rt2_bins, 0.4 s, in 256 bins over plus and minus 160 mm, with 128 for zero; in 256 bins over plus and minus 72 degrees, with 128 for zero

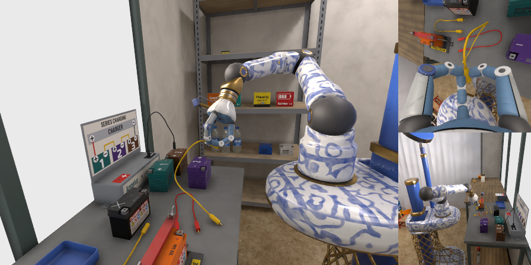R 392 -18 196, 36 44 -82, -44 -70 -57, 6, tips 0 -10 131, 8 12 133, -9 -2 130. Base. Camera 392 566 393, 5 -97 -26, -100 -4 -4

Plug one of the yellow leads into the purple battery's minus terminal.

0 149 95 112 125 75 154 255 128 128 128 128 128 128 128 128 128 128 128 128
